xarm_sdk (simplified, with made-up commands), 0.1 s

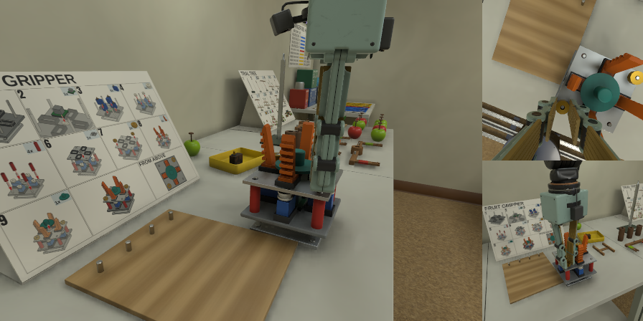R 648 -281 133, 0 0 -100, -17 -99 0, 24. Base. Camera 758 120 278, 3 -95 -31, -100 -3 2
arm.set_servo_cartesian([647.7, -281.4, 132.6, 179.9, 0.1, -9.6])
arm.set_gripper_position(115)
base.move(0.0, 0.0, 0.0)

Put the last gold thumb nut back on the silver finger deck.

arm.set_servo_cartesian([648.3, -282.1, 132.7, 179.9, 0.1, -31.6])
arm.set_gripper_position(0)
